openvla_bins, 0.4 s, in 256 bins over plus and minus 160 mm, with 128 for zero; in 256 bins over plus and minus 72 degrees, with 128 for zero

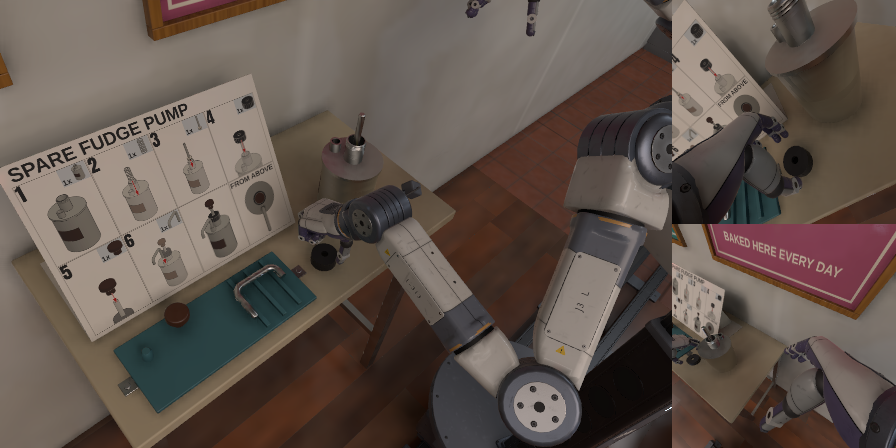R 306 -380 950, -31 87 38, -84 -44 33, 96, tips 15 -12 123, 21 106 124, 4 106 125, -13 107 122, -28 104 102. L -19 36 946, -13 63 76, 67 63 -41, 64, tips 15 -7 124, 24 -86 126, 6 -86 125, -10 -40 66, -22 -39 60. Base. Camera 796, 13 -64 -76

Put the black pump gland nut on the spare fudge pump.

128 128 128 128 128 128 255 128 128 128 128 128 128 128 128 128 128 128 128 128 128 128 127 129 129 128 127 127 169 128 128 128 128 128 128 128 128 128 128 128 128 128 128 128 128 128 128
